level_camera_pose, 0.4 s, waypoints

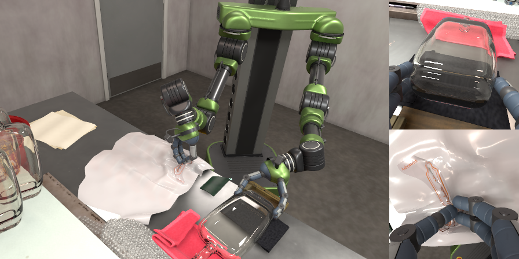R 7 616 747, -4 100 -3, -70 -1 71, 0, tips 0 -5 142, 12 7 144, -12 8 144. L 222 598 559, -55 35 -76, -81 0 59, 103, tips 0 60 146, 12 -59 147, -12 -60 147. Camera 1403, 4 55 84, 100 -7 0
R502654437496600497430499571000t500500500i500500500m500500500 L556649390445535424419500559103t500500500i500500500m500500500

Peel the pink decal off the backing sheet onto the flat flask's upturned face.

R502653437495600497430499571000t500504498i500495498m500494498 L556650390445535424419500559088t500491501i500506502m500510502
